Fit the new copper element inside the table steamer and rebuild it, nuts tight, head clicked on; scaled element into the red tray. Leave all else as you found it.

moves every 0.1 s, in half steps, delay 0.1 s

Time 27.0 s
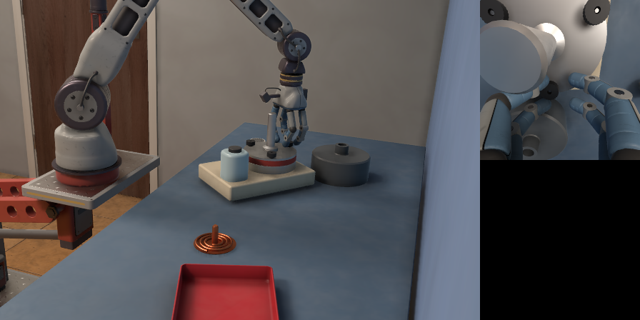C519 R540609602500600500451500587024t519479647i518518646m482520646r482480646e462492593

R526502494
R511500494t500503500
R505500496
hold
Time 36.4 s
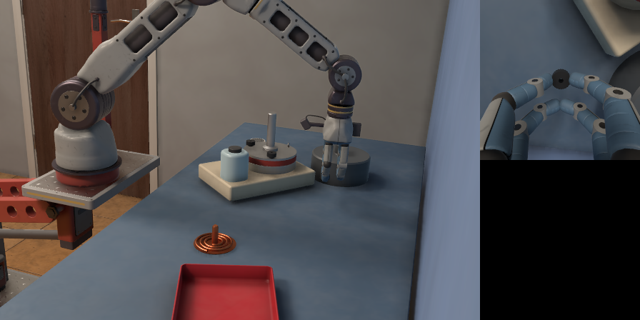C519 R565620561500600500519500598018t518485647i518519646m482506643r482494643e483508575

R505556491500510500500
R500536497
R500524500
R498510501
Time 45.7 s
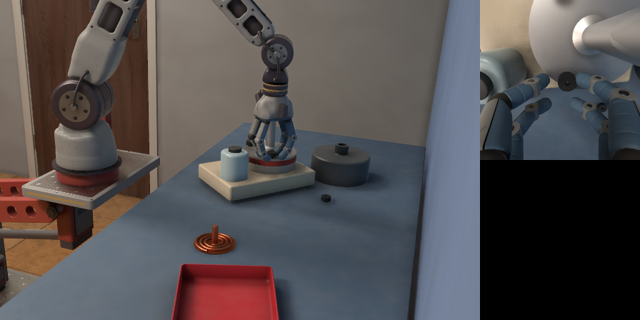C519 R526609574501600500591499543031t518480647i518527648m482520646r482480647e453486581

R544502531i500491499
R544502503i500498500
R520498471i500501500
R520498458i500502500m500501500
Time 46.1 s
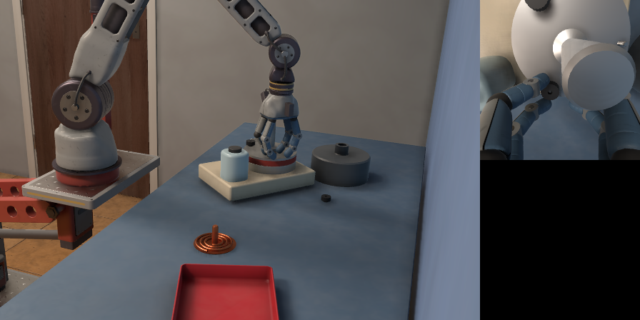C519 R530609577500600500590500543024t519479647i518518647m482520646r482480647e456488583

R530500460t500503499
R498500463t500507498
R458500467t500508497
R456498497t500503499
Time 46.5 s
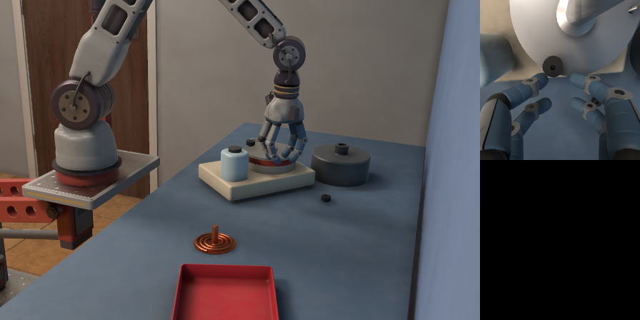C519 R531609569500600500590500543025t519480647i518520647m482520646r482480647e458489580

R481500531t500499500r500499500
R480500545
R470500540i500494499
R502500537i500492498
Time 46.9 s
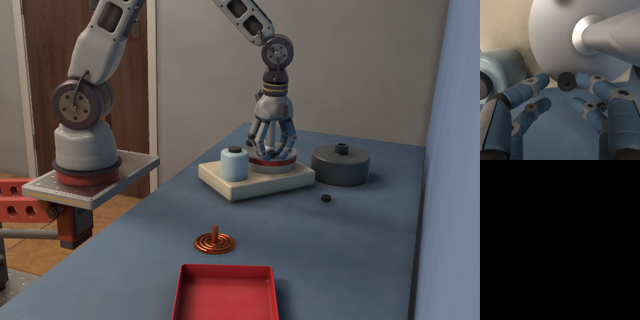C519 R526608574501600500590499543031t519480646i518527648m482521646r482480647e453486581

R544502531i500492498
R544502503i500498499
R520500471i500501500
R520498458
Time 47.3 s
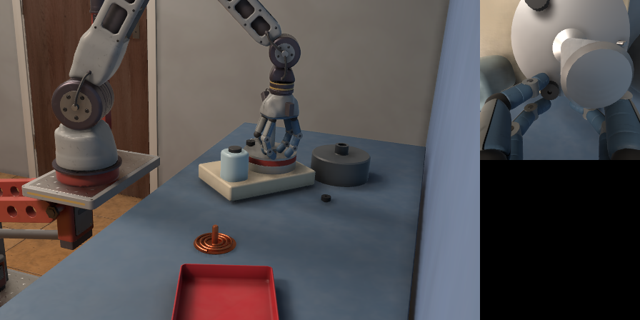C519 R530609577500600500590500543025t519478647i518519646m482521646r482479647e456488583

R530500460
R498500463t499507499
R458500467t499509499
R456498497t499503500
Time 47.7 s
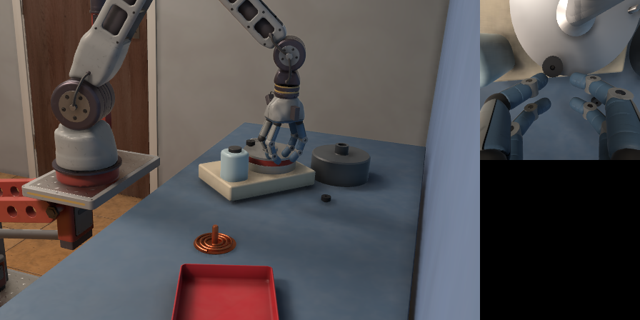C519 R531609569500600500590500543025t519479647i518520646m482521646r482479647e458489580

R480500529t500499500
R480500545
R470500540i500493499
R502500537i500491499
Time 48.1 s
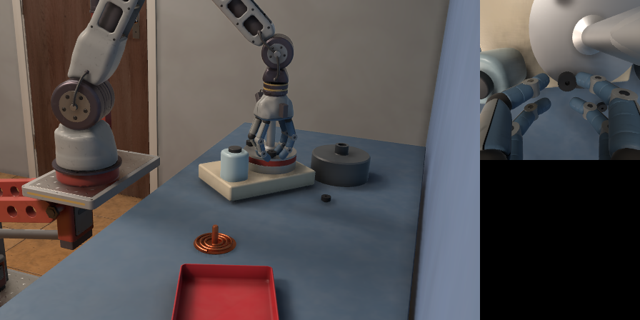C519 R526608574501600500590499543031t518480647i518527647m482521646r482479647e453486581

R544502531i500491499
R545502504i500498500
R520500471i500501500
R519498456
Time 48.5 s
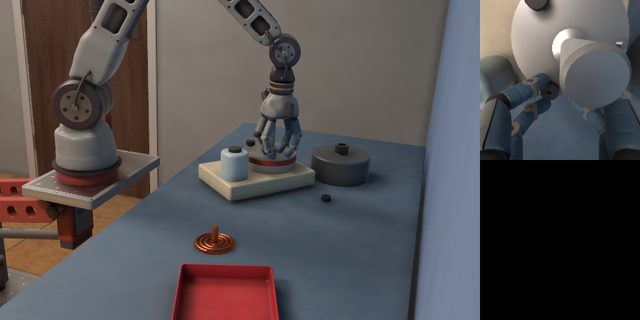C519 R531609577500600500590500543024t519478647i518518646m482521646r482479647e456488583

R530498457t499504499i500502500
R496500464
R456500471t500506498
R455498498t500502500
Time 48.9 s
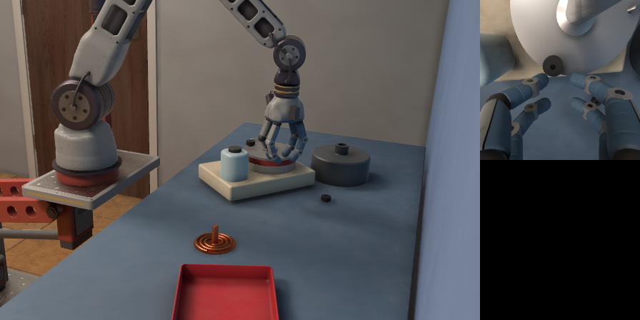C519 R531608569500600500590500543025t518480647i518520647m482521646r482479647e458489580

R480500529t500499500
R481502544
R472500538t500499500i500493499
R504500536i500492498
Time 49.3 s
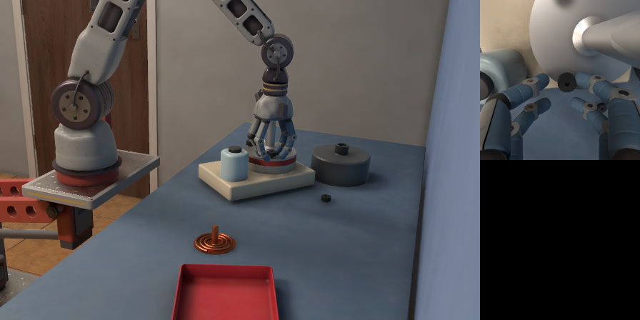C519 R526608574500600500590499543031t518479646i518526648m482521646r482479647e453486581

R544500531i500493498
R544502503i500498500
R520498471i500501501
R520500458
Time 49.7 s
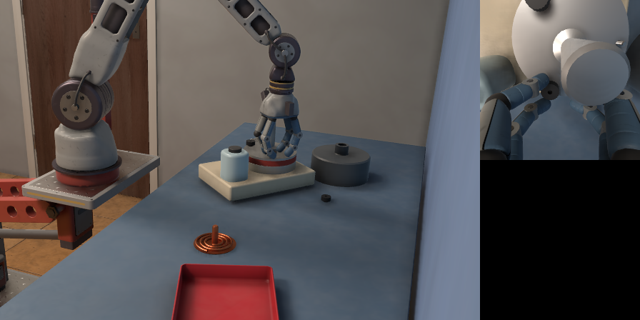C519 R530608577500600500590500543025t519478647i518519646m482521646r482479647e456488583

R530500460i500501500
R496500464t500507499
R456500471t500507499
R455498498t500502500
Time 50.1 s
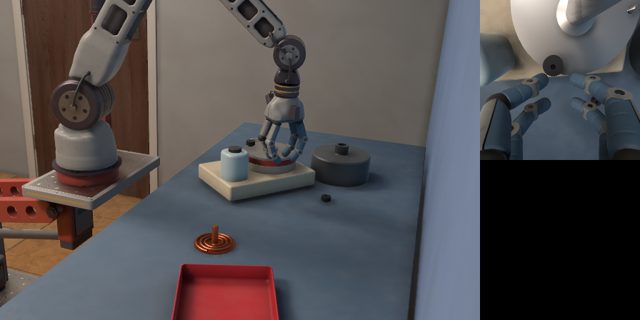C519 R531608569500600500590500543024t518480647i518520647m482521646r482479647e458489580

R484500528t500499500
R505502535
R512502518i500493499
Ri500494499
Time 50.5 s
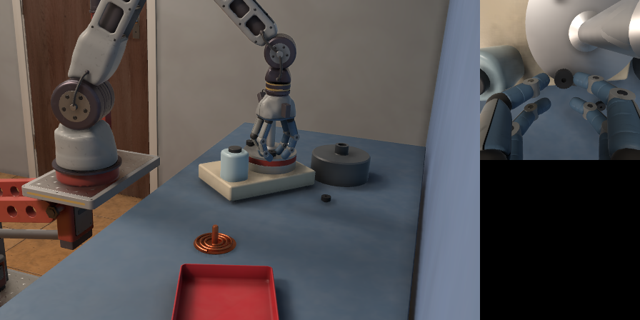C519 R528608573500600500590500543027t518480647i518523647m482521646r482479647e454487581

Ri500498499
hold
Ri500501500
hold
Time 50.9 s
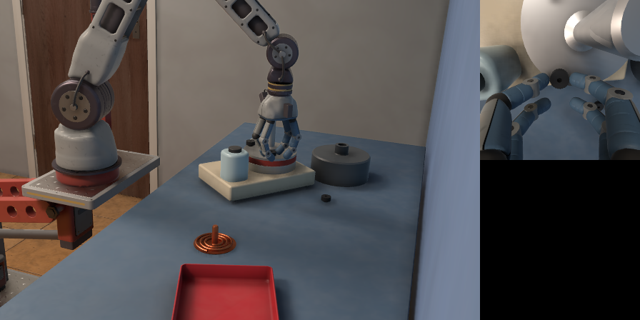C519 R529608573500600500590500543024t518480647i518520646m482521646r482479647e455487581

R497500500
R490500498
R480500501
R466500512
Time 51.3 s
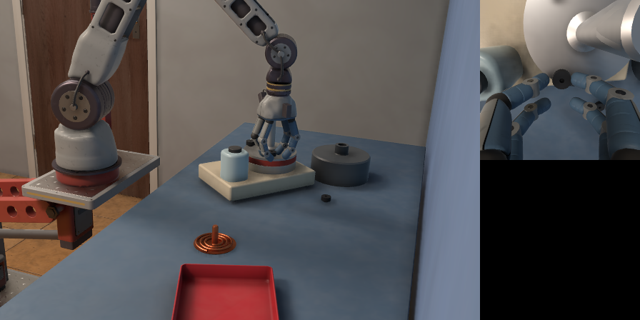C519 R528608573500600500590500543027t518480647i518523647m482521646r482479647e454487581

R475500526i500496499
R518500534i500493499
R549500525
R538500492i500499500
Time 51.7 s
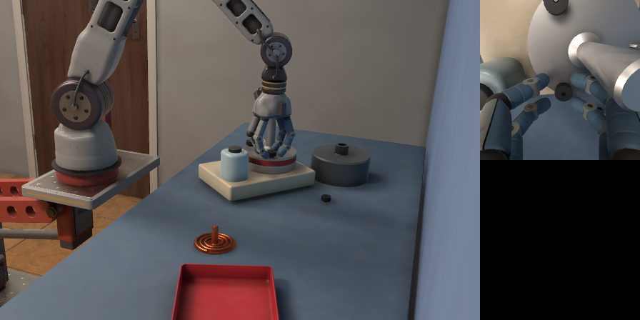C519 R528608578500600500590500543025t518480647i518520647m482521646r482479647e452486583

R516498463
R524500457
R522500464
R482502466t500506499
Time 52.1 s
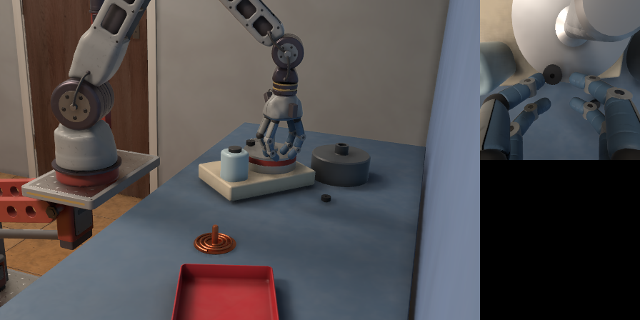C519 R533608572500600500590500543029t518475648i518520647m482521646r482479647e457488581

R451500478t500505499
R464498506t500501500
R493500532
R505504532t500499500
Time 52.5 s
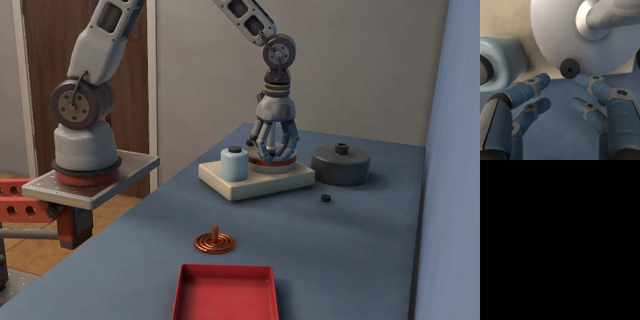C519 R528608570501600500591499543029t518481647i518526648m482521646r482479647e454487580

R511502514i500493499
Ri500494499
Ri500497499
Ri500500499
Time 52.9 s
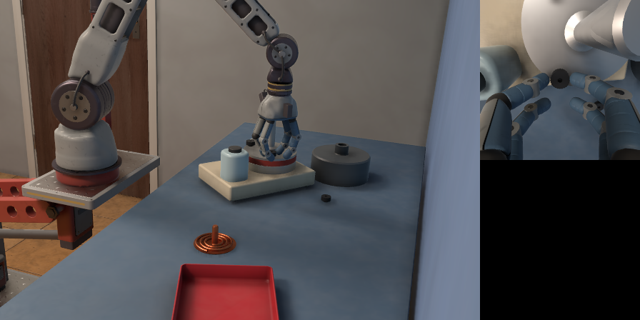C519 R529608573500600500590500543024t518480647i518520647m482521646r482479647e455487581

hold
Ri500501500
Rt500501500r500501500
Rt500504500i500497500m500497500r500505500
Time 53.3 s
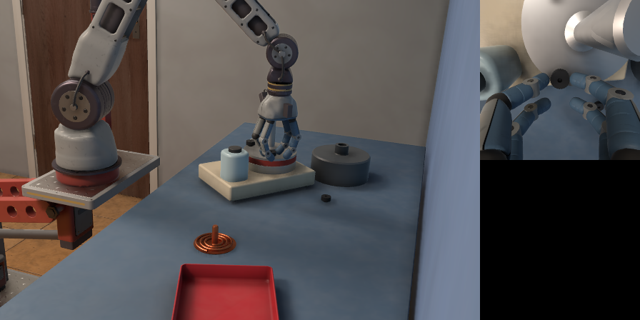C519 R529608573500600500590500543025t518480647i518520646m482521646r482479647e455487581

R500502500500498500500t500505500i500496500m500496500
R500500500500496500500t500505500m500496500r500505500
R501500502500496500500t500499500i500501500m500496500r500504500
R503500503500484500500m500496501
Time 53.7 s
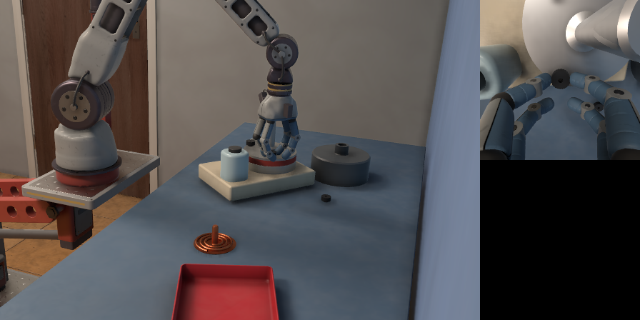C519 R529608573500600500590500544021t518483647i518520647m482517646r482484647e455487581

R505502503500468500500t500508497i500490496m500492497r500509496
R507500505500446500500t500518493i500477491m500482491r500520490
R508500506500430500500t500524489i500468485m500473485r500528484
R508498506500428500500t500523489i500468485m500479488
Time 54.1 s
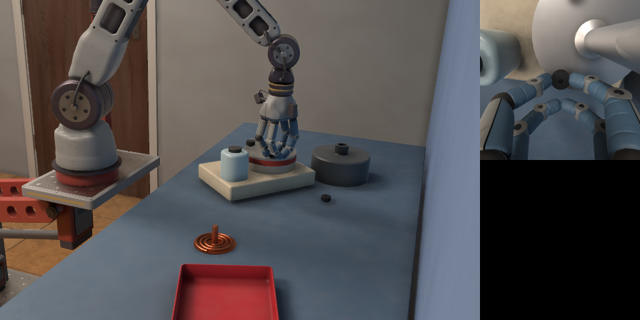C519 R530608574500600500574500567018t518484646i518518646m482507643r482495642e456488582

R508498506500440500500t500523489r500520489
R504496505500462500500m500480489
R501494504500482500500i500468484
R500492500
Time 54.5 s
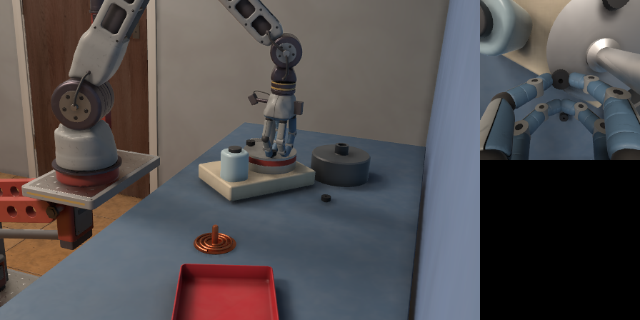C519 R531608575500600500545500589017t518485646i518518646m482507642r482496642e456488582

R500496500
hold
hold
R500490500
R500480497500502500500t500520491i500472488m500484492r500516492
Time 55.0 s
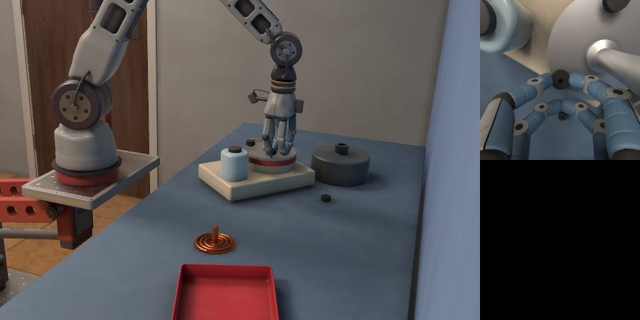C519 R531607575500600500544500590017t518485646i518518646m482507643r482496642e456488582

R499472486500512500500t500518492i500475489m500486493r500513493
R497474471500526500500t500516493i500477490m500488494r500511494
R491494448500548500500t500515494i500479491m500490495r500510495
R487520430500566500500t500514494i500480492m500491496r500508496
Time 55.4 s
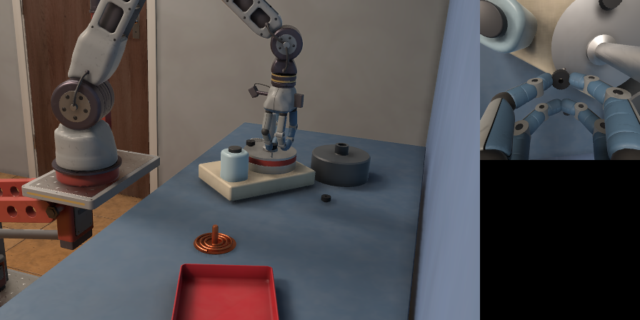C519 R531602572500600500552500585017t518485646i518518646m482507643r482496643e453487581

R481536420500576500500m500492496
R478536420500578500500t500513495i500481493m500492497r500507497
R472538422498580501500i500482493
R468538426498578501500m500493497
